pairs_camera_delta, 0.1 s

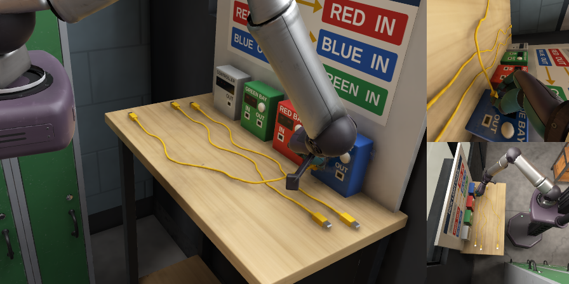R 227 46 937, 51 46 73, -60 -42 68, 2, tips 18 37 123, 17 61 125, 7 46 63, -10 43 56, -22 41 51. Base. Camera 1413, 5 -87 -48

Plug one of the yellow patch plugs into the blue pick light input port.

position x=-3 y=+1 z=-1 rotation rx=+0.1 ry=+0.5 rz=-0.2 grip=-2 thumb thumb_x=+1 thumb_y=+30 thumb_z=-15 index index_x=+5 index_y=-32 index_z=-16 middle middle_x=+0 middle_y=+0 middle_z=+0 ring ring_x=+0 ring_y=+0 ring_z=+0 little little_x=+1 little_y=+0 little_z=+1 | base forward=+0 left=+0 turn_left=+0.0
